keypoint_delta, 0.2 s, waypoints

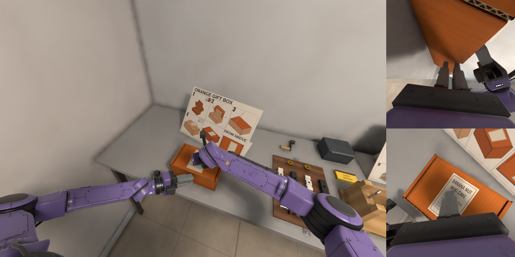R 23 584 450, -20 81 55, 94 -1 35, 0. L -14 620 362, 93 18 32, 11 -96 24, 14. Base. Camera 684, 0 66 75, 100 0 0

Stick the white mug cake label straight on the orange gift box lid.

R488503475496502495504502498 L500500501501496502500505500 B500500500
